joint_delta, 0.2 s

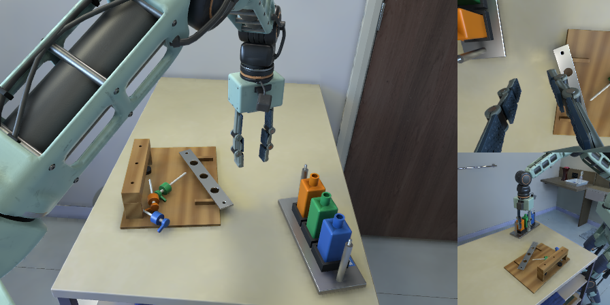R joints 0 51 29 74 -25 61 -36, 610 173 133, 0 0 -100, -93 38 0, 47. Torso joints 382. Base. Camera 84 -286 623, 58 58 -57, 72 -70 2

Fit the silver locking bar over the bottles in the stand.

R443525495501488476531500 B500500500
